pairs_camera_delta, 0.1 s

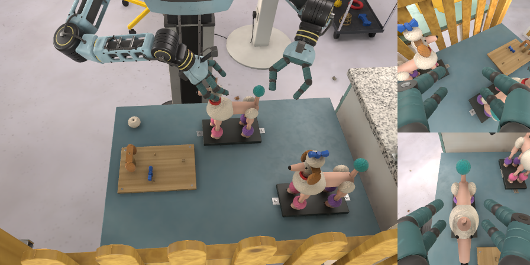R 63 -145 984, 69 39 61, 5 82 -57, 59, tips 19 -38 131, 19 38 131, -19 37 131, -19 -37 131. L 243 -119 899, -33 92 20, -89 -38 27, 54, tips 19 35 131, 19 -35 131, -19 -35 131, -19 35 131. Base. Camera 981, 0 -57 -82

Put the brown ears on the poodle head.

R: position x=-7 y=+0 z=-2 grip=+1 thumb thumb_x=+0 thumb_y=+0 thumb_z=+0 middle middle_x=+0 middle_y=+0 middle_z=+0 ring ring_x=+0 ring_y=-1 ring_z=+0 | L: position x=+0 y=+0 z=+0 grip=+1 thumb thumb_x=+0 thumb_y=+0 thumb_z=+0 index index_x=+0 index_y=+0 index_z=+0 middle middle_x=+0 middle_y=+0 middle_z=+0 ring ring_x=+0 ring_y=+0 ring_z=+0 | base forward=+0 left=+0 turn_left=+0.0
